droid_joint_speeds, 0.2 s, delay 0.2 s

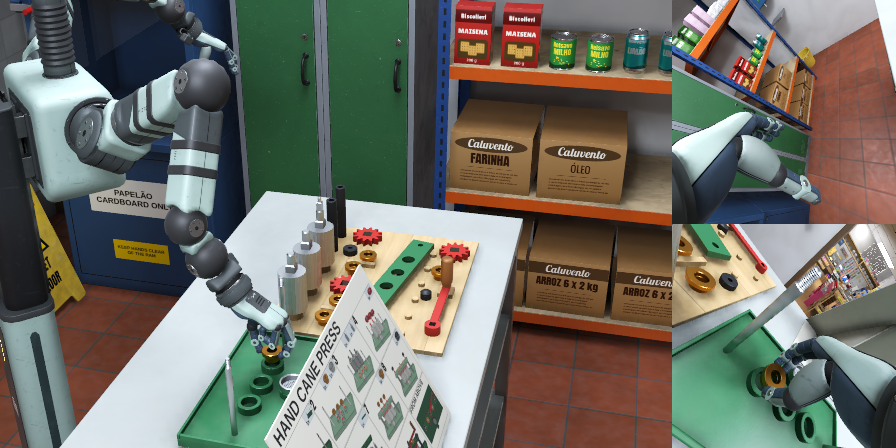R joints 148 46 -81 120 -46 22 -34, 198 -594 59, 1 -1 -100, 69 -72 1, 29, tips 13 18 104, 20 59 106, 5 59 105, -8 36 47. L joints 151 54 44 118 60 0 -31, 489 275 246, 0 0 -100, -100 0 0, 81, tips 13 10 103, 18 -89 104, 3 -89 105, -11 -90 102. Torso joints 786. Base. Camera -357 -1832 1013, 43 77 -47, 87 -50 -3

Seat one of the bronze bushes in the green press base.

[-0.03, 0.11, 0.07, -0.06, 0.03, 0.05, -0.02, 0.83, 0.000, 0.000, 0.000, 0.000, 0.000, 0.000, 0.000, 0.000, 0.000, 0.000, 0.000, 0.000, 0.00, -0.01, 0.00, 0.00, 0.00, 0.00, 0.00, 0.00, 0.000, 0.000, 0.000, 0.000, 0.000, 0.000, 0.000, 0.000, 0.000, 0.000, 0.000, 0.000, 0.000, 0.000, 0.000, 0.00]
